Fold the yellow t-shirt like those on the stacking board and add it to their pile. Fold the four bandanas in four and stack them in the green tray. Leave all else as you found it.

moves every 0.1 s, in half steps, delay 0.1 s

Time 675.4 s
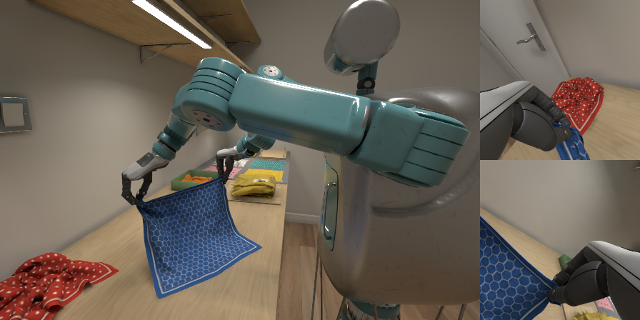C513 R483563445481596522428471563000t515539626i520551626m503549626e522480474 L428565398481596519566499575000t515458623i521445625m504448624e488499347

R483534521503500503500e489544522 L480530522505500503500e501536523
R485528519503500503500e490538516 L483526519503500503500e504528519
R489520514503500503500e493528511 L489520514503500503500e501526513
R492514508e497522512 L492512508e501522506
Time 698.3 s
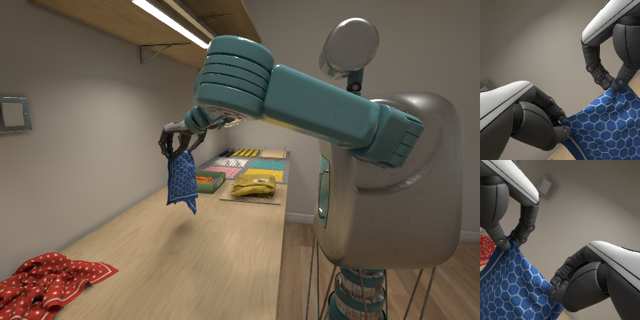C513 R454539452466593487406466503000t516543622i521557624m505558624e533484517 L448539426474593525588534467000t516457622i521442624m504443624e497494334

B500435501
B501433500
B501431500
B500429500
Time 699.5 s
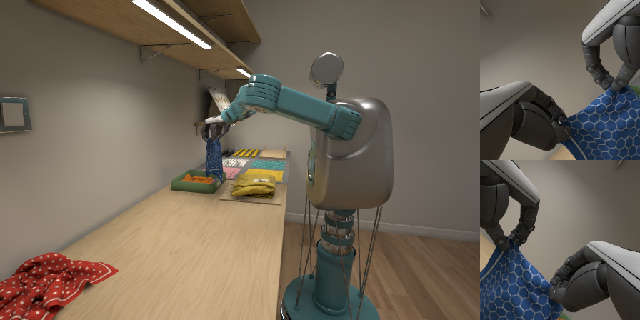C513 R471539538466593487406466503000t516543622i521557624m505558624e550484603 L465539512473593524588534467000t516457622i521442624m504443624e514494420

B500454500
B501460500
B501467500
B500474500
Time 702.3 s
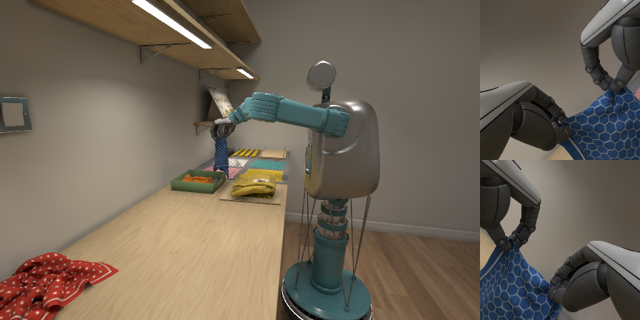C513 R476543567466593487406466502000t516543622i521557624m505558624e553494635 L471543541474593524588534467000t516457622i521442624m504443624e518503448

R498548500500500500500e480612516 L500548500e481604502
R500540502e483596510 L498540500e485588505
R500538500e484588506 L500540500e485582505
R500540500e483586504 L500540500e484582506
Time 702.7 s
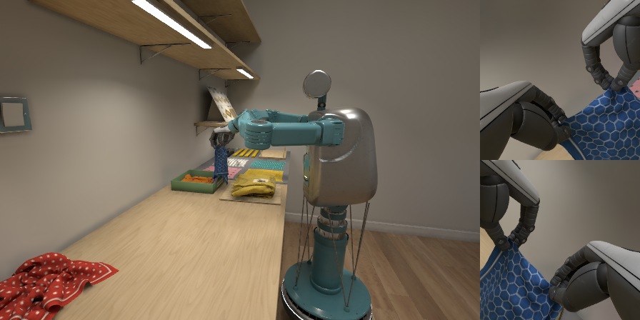C513 R476553568466593487406467503000t516543622i521557624m505558624e549518639 L470553541474594525588533467000t516457622i521442624m504443624e513525448

R500542498e481592502 L500542500e484586508
R502542499e480602499 L502542500e485594513
R502538499e479606495 L502538500500500502500e486596517
R502526500e478598491 L502524500e485588521
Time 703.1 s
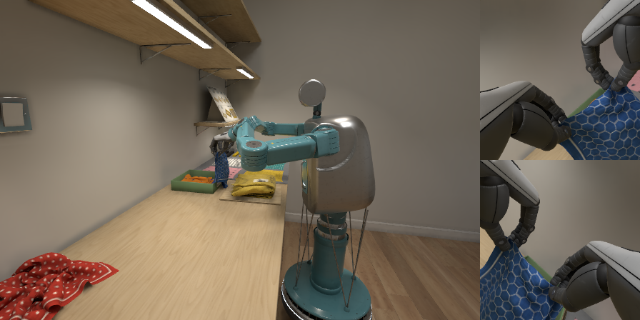C513 R476561567466593487406466502000t516543622i521557624m505558624e545538639 L470561541474593525588533467000t516457622i521442624m504443624e510544450

R502510500e485574486 Le491566522
Re495538488 L502500499
hold
hold
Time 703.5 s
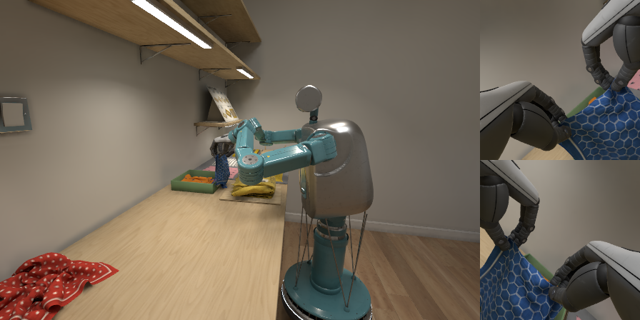C513 R476563567466593487406466503000t516543622i521557624m505558624e542553637 L471563541474593525588534467000t516457622i521442624m504443624e508557454

hold
hold
hold
hold
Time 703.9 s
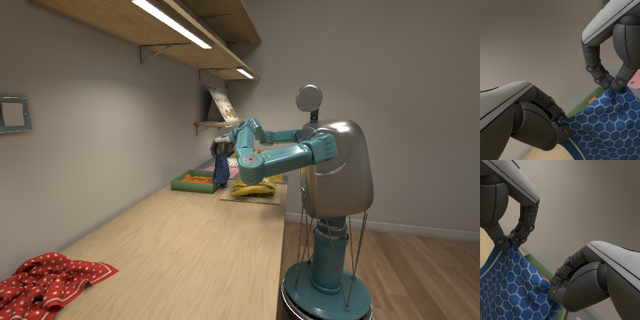C513 R476564567466593487406466502000t516543622i521557624m505558624e542553637 L471564541474593524588534467000t516457622i521442624m504443624e509557453

hold
R500500500
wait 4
R495502503 L495502503
R491502504 L490502506
R484504508 L483504510
R479504511500500502500 L479504511500500502500
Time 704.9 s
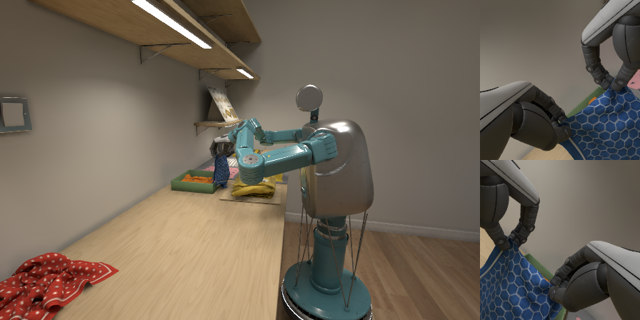C513 R475564568466593487406466502000t516543622i521557624m505558624e542553637 L470564541474593525588534467000t516457622i521442624m504443624e508557454

R472506514 L472508514
R467510517 L467510517501500502500
R465512516500500502500 L465512516
R466512514 L466512514
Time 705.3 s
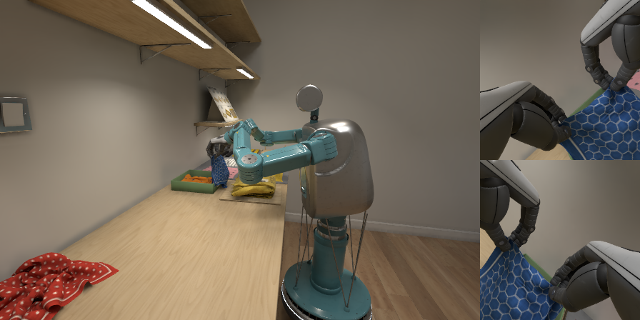C513 R470565570466593487406466502000t516543622i521557624m505558624e542554637 L464565544473593525588534467000t516457622i521442624m504443624e508557457

R466512513501502502500 L466514513501500502500
R464514512 L464516512
R465518510 L465518510
R467520509500500502500 L467518511
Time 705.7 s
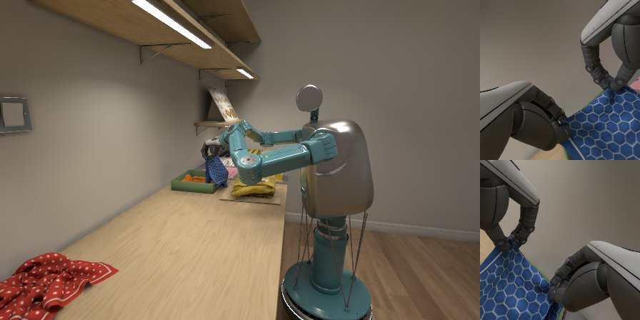C513 R462568573465593488407465503000t516543622i521557624m505558624e542555636 L457568547472593525587536467000t516457622i521442624m504443624e507559460

R468522507 L468520507
R468522507 L468522505500500502500
R468522507 L468524505
R468522505500500502500 L468524505
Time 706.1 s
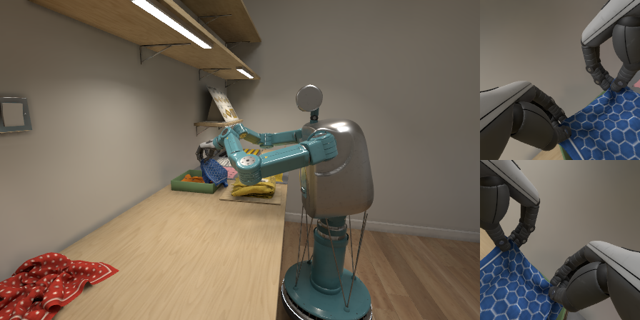C513 R455572575464592488407464503000t516543622i521557624m505558624e541557634 L450572549472593525587536467000t516457622i521442624m504443624e507560462

R468524505e494502490 L468524505501500502500
R468524505 L468524505
R468522505501500502500 L468524505
R470524505 L470522507
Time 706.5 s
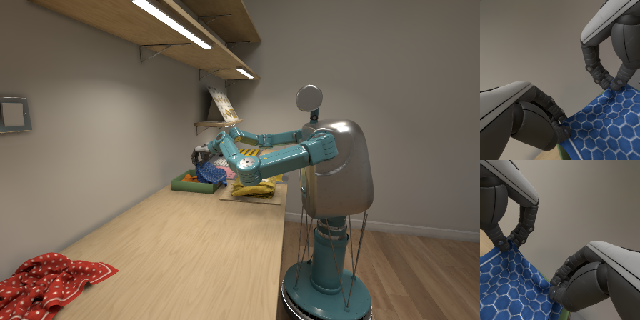C513 R448577576463592488407463503000t516543622i521557624m505558624e540558632 L443577550470592525587537467000t516457622i521442624m504443624e507562465

R470524507 L470524507
R468524507500500502500 L470524507501500502500
R468524507 L468524505
R470526507 L468524505
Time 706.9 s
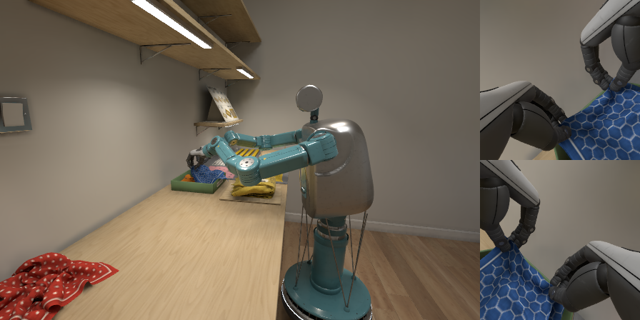C513 R442582577463592488407463503000t516543622i521557624m505558624e538560629 L437582551470592526587537467000t516457622i521442624m504443624e507563468

R472526506 L470526507500500502500
R472526506500500502500 L472526506
R470526505 L472526506
R470528505501500502500i500496499 L472528506
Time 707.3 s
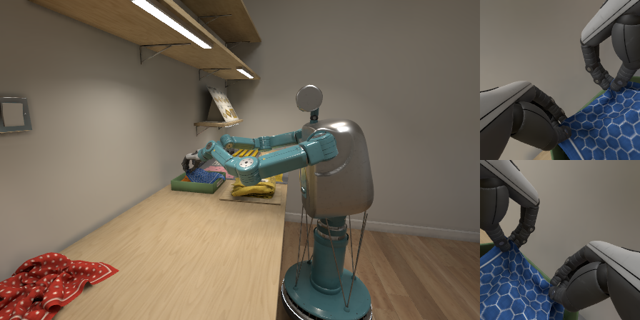C513 R436587578462592488408462503000t516543622i521557624m505558624e537561625 L430587552469592526586538467000t516457622i521442624m504443624e507564473

R472528506 L472528506501500502500
R474528506501500502500 L472528504
R476524505 L476526505
R480522506500500502500 L481522504500500502500
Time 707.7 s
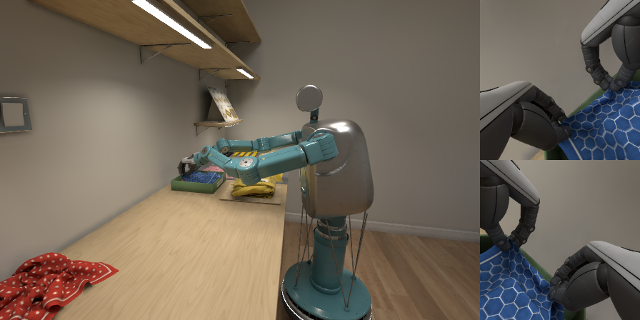C513 R430593580461591488408461502000t516543622i521557624m505558624e535562620 L424593554468591526586539467000t516457622i521442624m504443624e508565477

R487516503 L487516503
R491510502 L491510502
R496504501 L496504501
hold
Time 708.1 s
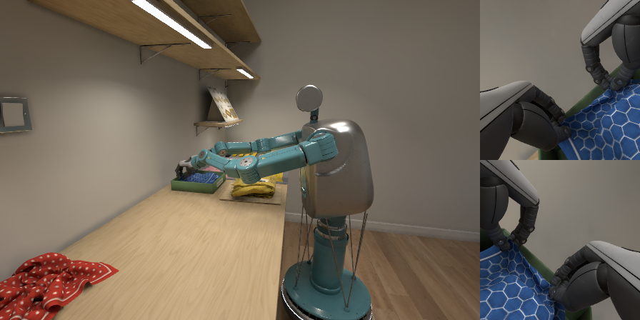C513 R426597580460591488408460502000t516542622i521557624m505558624e534563616 L421597554468591526585540467000t516457622i521442624m504443624e508565481

L500500500
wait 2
R502500500 L502500500
R504500499 L504500499
R504500499t500505499 L505498497t500497499i500505499m500501500
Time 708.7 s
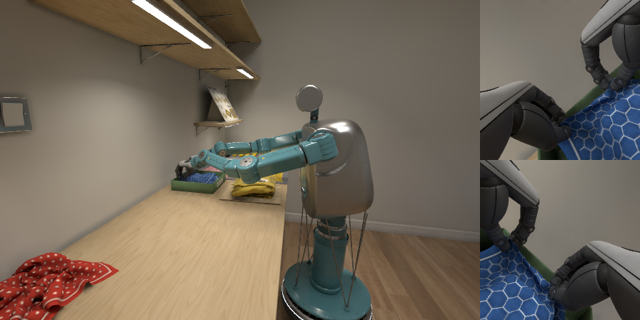C513 R426597580460591488408460502000t516542622i521557624m505558624e534563616 L421597554468591526585540467000t516457622i521442624m504443624e508565481

R504498499t500504499i500497499 L505498497t500504501i500501500m500499500
R506496499t500501500i500498500m499500501 L504496499t499509502i500498501m500497501
R506496499t499494501i500502500m499502501 L504496499t499510502i500497501m500496501e496496489
R506496499t499490502i500505501m500504501e502498511 L505496497t499509501i500496500m500496500e496496489
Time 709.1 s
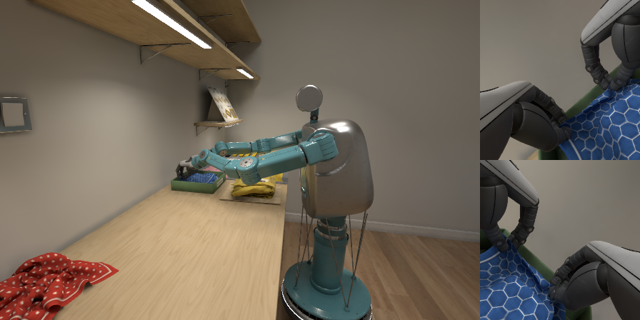C513 R427596580460591488408460502000t516542623i521557624m505558624e535563618 L422597554468591526585540467003t516460623i521442625m504442625e508566480

R506496501i500504501m500503501e502496511 L505496497t500504500i500498500m500498500
R506492499t500492501i500505501m500504500e502496509 L506492499t500504500i500497500m500497500
R506492499t500496500m500502500e503498507 L507492497
R504492499t500495500i500505500m500504500e503498505 L505492497t500504500i500496500m500496500
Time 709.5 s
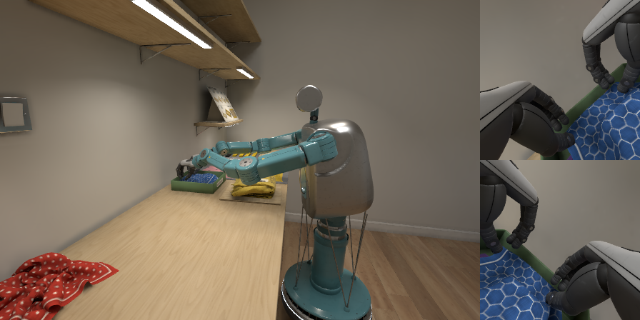C513 R429595580460591488408460502014t515533624i521561625m504562625e535563620 L423595554468591526586540467015t515468624i521438625m504438625e507565478

R504492499e503498505 L505494497
R504496501i500502500e501500504 L504496501
Re501500502
hold
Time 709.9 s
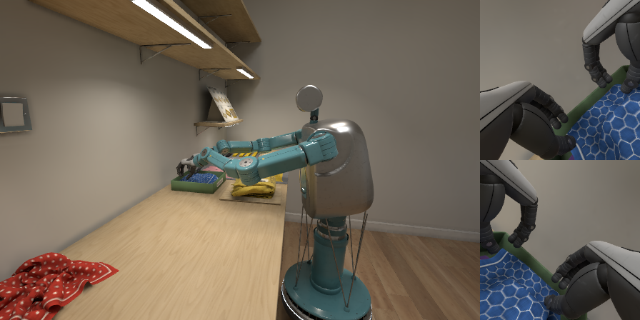C513 R430594580460591488408460502022t515529624i521566625m504565625e535563621 L424594553468591526585540467022t515472624i521435625m504435625e508565477

hold
hold
R499494498 L500494500
R499486498 L502486500
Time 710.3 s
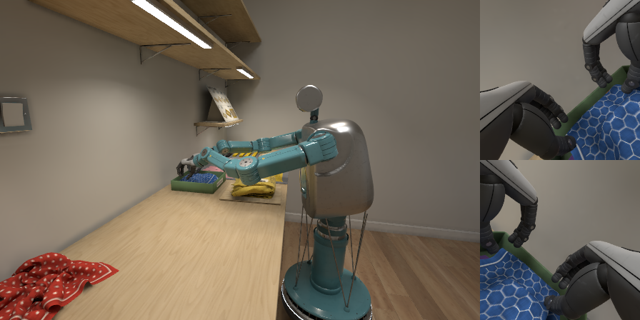C513 R430594580460591488408460502022t515528624i521566625m504566625e535563621 L424594553468591526586540467023t515472624i521435625m504434625e508565477

R501474496500500498500 L502474500500500498500
R503466497 L502466500
R505456495499500496500 L506456501499500496500
R507450496498502491500t500497500i500502500m500502500 L510450500498500491500t500503500i500497500m500497500
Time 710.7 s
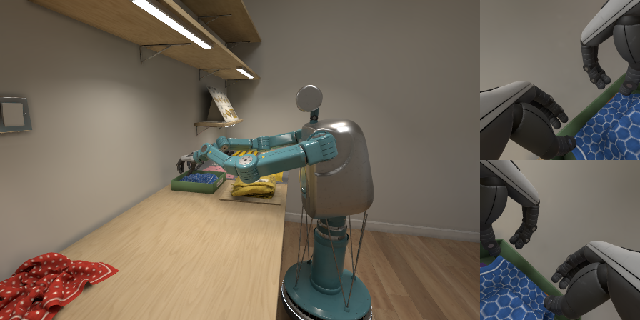C513 R430588579461591488408461502022t515528624i521566625m504566625e535560621 L425588553469591526586539467023t515472624i521435625m504434625e507563476

R514450495498502489500t500495500i500504500m500504500 L515448499496500489500t500504500i500496500m500496500
R522452495499500487500i500504500m500504500 L521452497497500487500
R528456496497500487500 L528456494497500487500
R531458497497500487500e500468516 L531458491497500487500
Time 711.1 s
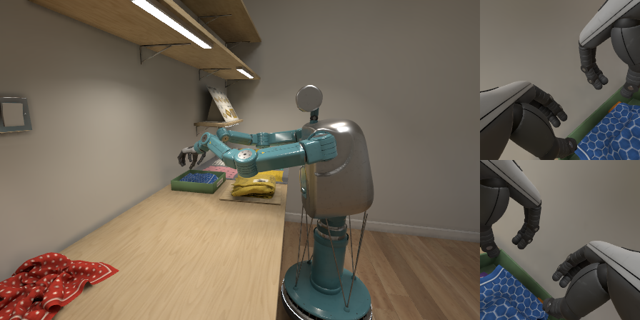C513 R434578578468594487405469504030t515524624i521569626m504569625e534555621 L429578553476594524589531466030t515475624i521431625m504431625e505557476

R535462498497500487500 L533462489499500487500
R537464499497500487500 L534462487499500487500e496474483
R537464499497500487500 L534464486497500487500
R537464501499500487500t500498500i500502500m500502500 L533464481497500487500t501503500i500497500m500497500
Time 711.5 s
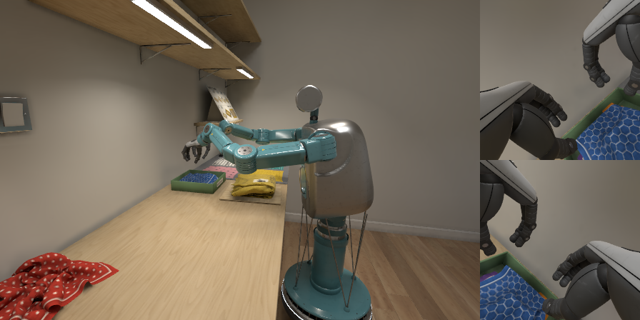C513 R440571578476596485403476504031t515524624i521570626m504570625e534549625 L435571551484596523591524466031t514476624i521431625m504430625e504553473

R536464504497498485500t500495500i500505500m500505500 L531466481495500485500t501506500i500494500m500494500
R535466506496498483500i500505500m500505500 L530466478496500483500m500495500
R533470510496500483500 L525470479496500483500
R529476509498500483500 L521476480497500485500
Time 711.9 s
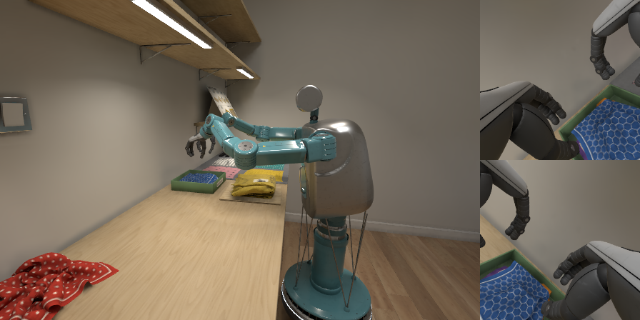C513 R449563579488598483401488504040t515520624i521574626m504574625e535545627 L443563546495598520593512466041t515481624i521425625m504425625e504548471

R520484509499500487500 L516484485499500487500
R513490505498500491500 L511490490498500491500
R507496504 L505494495
R502498500 L502498499
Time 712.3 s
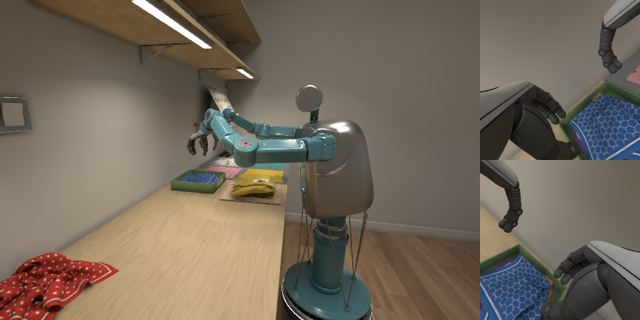C513 R454560580495598481400496504041t515519624i521575626m504575625e535542628 L446560543503598519594504465042t515481624i521425625m504425625e504545470

hold
hold
hold
R504506499502498500500t501503500i500498500m500499500 L504506499t500498500m500501500
R510514494502496500500t501507499i500495499m500498499 L509514498t500493500i500503500m500502500
